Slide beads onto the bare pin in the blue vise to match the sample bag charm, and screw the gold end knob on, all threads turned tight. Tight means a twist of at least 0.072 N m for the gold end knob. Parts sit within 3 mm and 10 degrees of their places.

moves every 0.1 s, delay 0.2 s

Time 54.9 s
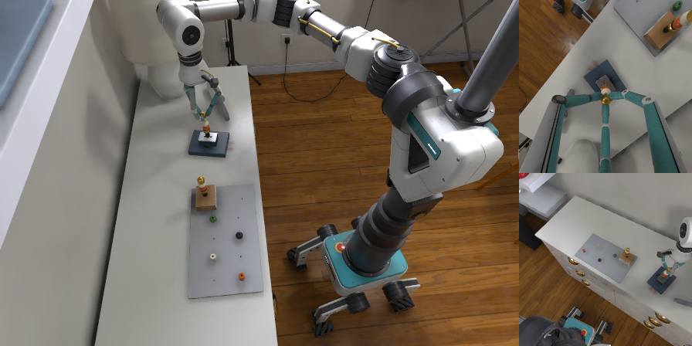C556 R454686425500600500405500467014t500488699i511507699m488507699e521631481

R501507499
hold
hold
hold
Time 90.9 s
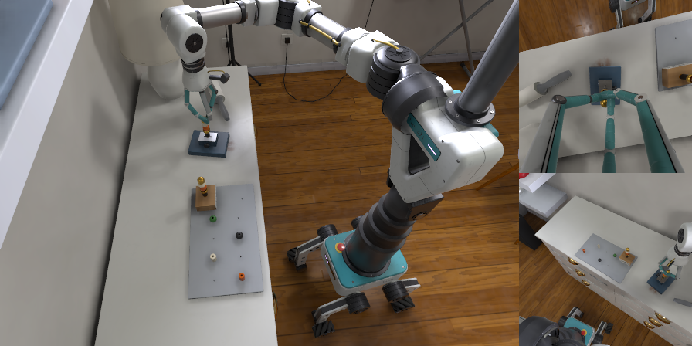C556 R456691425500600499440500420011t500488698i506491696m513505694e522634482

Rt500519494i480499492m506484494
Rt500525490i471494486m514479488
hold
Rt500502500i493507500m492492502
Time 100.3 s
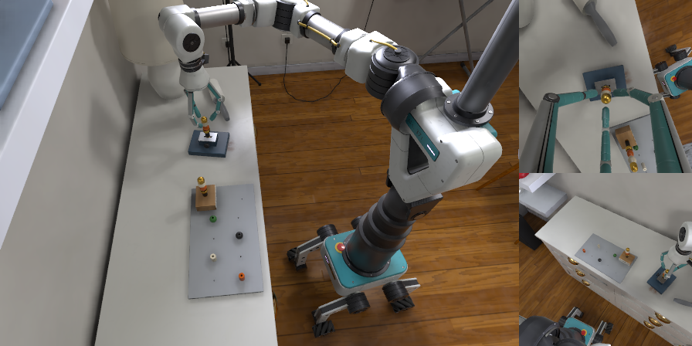C556 R454691425500600499568499427036t500475699i521512700m480512699e521634482

R502485499500500501500
R504481499501500507500
R506477499502500515500
R510474499502500520500
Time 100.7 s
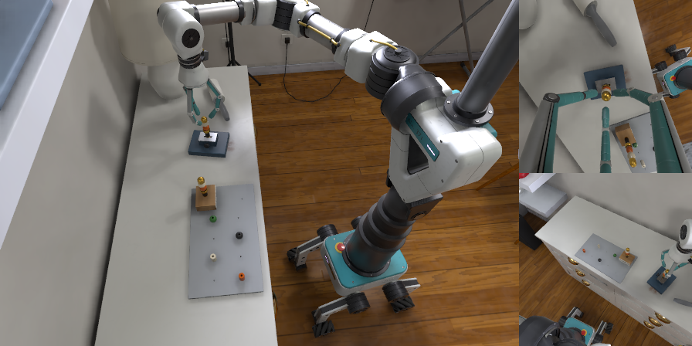C556 R454687425499600499568500426036t500475699i521512700m480512699e521634482

R513473498502500522500
R516476497502500522500
R518479497503500523500
R519484497503500523500
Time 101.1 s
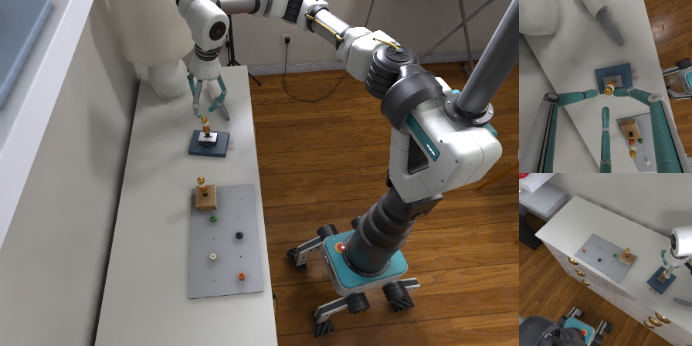C556 R455679425476597502566518427036t500475699i521512700m480512699e528632487

R518488497503499522500
R515493498502499522500
R513496498502500521500
R509498498501500515500
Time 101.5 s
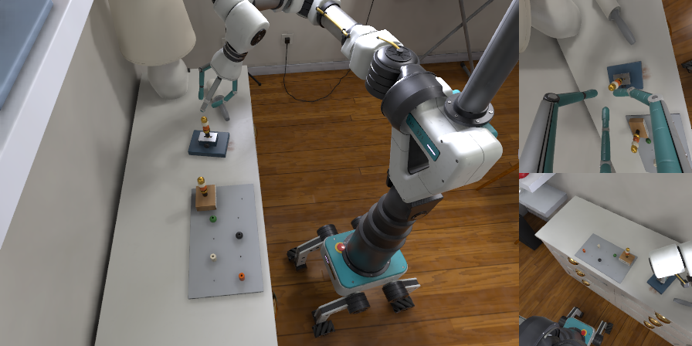C556 R459673425450586506558538428036t500475699i521512700m480512699e539631493

R505498498
hold
hold
hold
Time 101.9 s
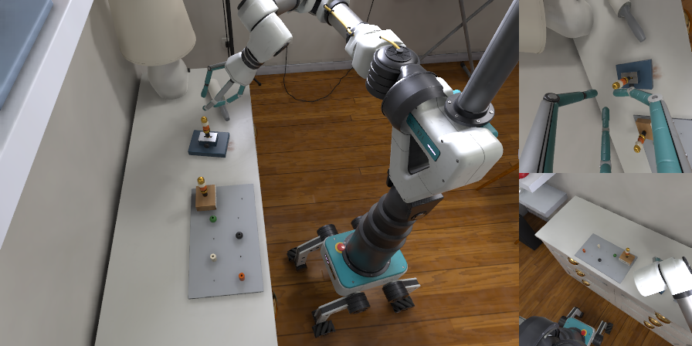C556 R461672424436577507551548429036t500475699i521512700m480512699e547631497

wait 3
R501498499500500501500
hold
hold
R502499499
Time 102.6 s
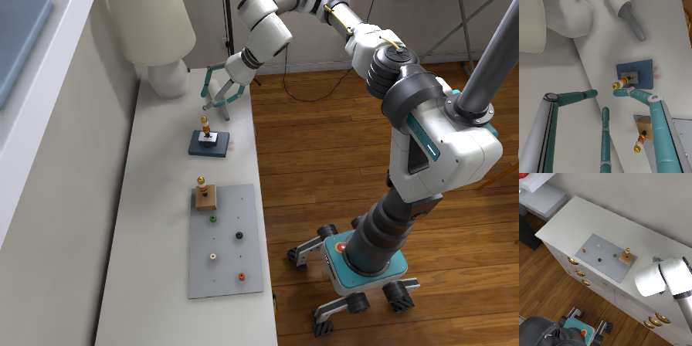C556 R461672424436577506551548429036t500475699i521512700m480512699e547631497

hold
hold
hold
hold
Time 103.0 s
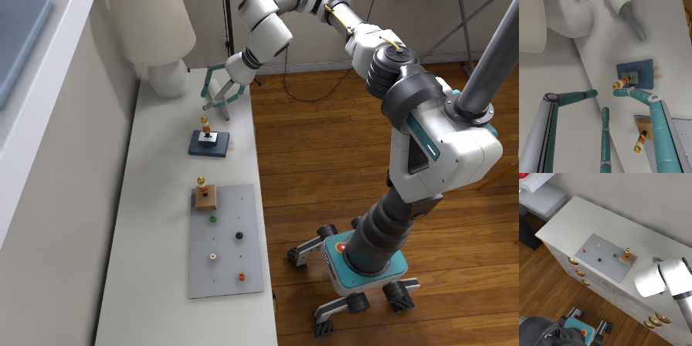C556 R461672424436576506550548429036t500475699i521512700m480512699e547631497

hold
hold
hold
hold
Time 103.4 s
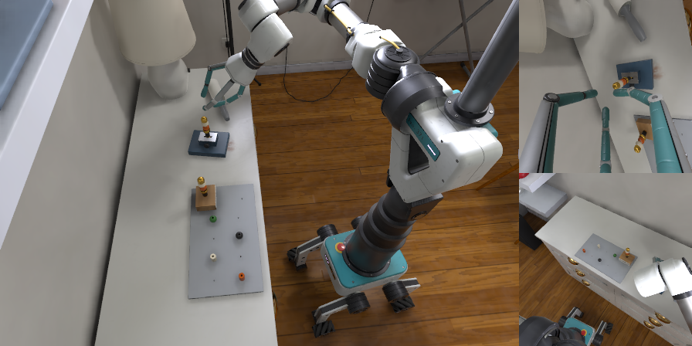C556 R461672424436576506551548429036t500475699i521512700m480512699e547631497

done
